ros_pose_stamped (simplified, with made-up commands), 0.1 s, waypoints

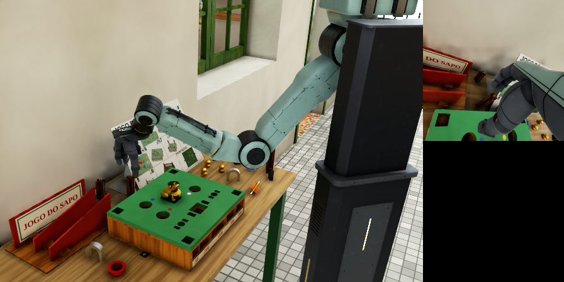R 251 616 214, -1 0 -100, 95 30 0, 83, tips 19 5 149, 31 108 150, 8 107 150, -13 49 80. Base. Camera -943 704 857, 87 -27 -42, -28 -96 4
pose: {position: {x: 0.2512, y: 0.6160, z: 0.2145}, orientation: {x: -0.590, y: -0.807, z: 0.000, w: 0.003}}
gripper: {position: 0.0832}
thumb: {thumb_x: 0.0194, thumb_y: 0.0052, thumb_z: 0.1488}
index: {index_x: 0.0306, index_y: 0.1077, index_z: 0.1497}
middle: {middle_x: 0.0081, middle_y: 0.1073, middle_z: 0.1500}
ring: {ring_x: -0.0133, ring_y: 0.0488, ring_z: 0.0796}
base: {forward: 0.0000, left: 0.0000, turn_left: 0.000}

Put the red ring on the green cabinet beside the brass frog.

pose: {position: {x: 0.1924, y: 0.6310, z: 0.2143}, orientation: {x: -0.429, y: -0.903, z: 0.002, w: 0.002}}
gripper: {position: 0.0840}
thumb: {thumb_x: 0.0195, thumb_y: 0.0054, thumb_z: 0.1488}
index: {index_x: 0.0306, index_y: 0.1085, index_z: 0.1497}
middle: {middle_x: 0.0081, middle_y: 0.1081, middle_z: 0.1500}
ring: {ring_x: -0.0134, ring_y: 0.0488, ring_z: 0.0797}
